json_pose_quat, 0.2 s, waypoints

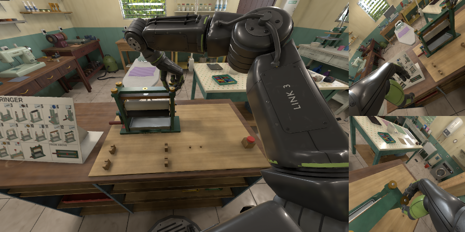R 538 -158 278, -1 1 -100, 9 -100 -1, 18, tips 15 32 123, 24 66 125, 5 64 124, -10 43 56, -22 41 51. L 352 332 339, 0 0 -100, -97 26 0, 40, tips 14 -20 124, 24 -74 126, 7 -75 125, -10 -40 66, -22 -40 59. Base. Head -18 42. Camera 100 -24 527, 70 -24 -67, -32 -95 0
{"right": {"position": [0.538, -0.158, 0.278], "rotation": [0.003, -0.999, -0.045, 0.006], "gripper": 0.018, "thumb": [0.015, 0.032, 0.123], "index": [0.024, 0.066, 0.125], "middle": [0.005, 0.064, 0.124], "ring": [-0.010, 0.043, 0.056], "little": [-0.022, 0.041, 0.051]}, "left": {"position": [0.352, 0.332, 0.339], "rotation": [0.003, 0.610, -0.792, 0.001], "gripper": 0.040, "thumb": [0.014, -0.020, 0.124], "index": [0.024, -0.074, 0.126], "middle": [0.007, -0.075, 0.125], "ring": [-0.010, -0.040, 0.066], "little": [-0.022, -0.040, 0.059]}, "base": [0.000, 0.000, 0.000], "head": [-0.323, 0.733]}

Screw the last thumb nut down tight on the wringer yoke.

{"right": {"position": [0.540, -0.158, 0.277], "rotation": [0.002, -0.998, 0.060, 0.003], "gripper": 0.004, "thumb": [0.015, 0.033, 0.122], "index": [0.024, 0.065, 0.124], "middle": [0.005, 0.063, 0.124], "little": [-0.021, 0.041, 0.051]}, "left": {"position": [0.353, 0.332, 0.339], "rotation": [0.003, 0.610, -0.793, 0.001], "thumb": [0.015, -0.019, 0.124], "ring": [-0.010, -0.040, 0.065], "little": [-0.021, -0.040, 0.059]}}
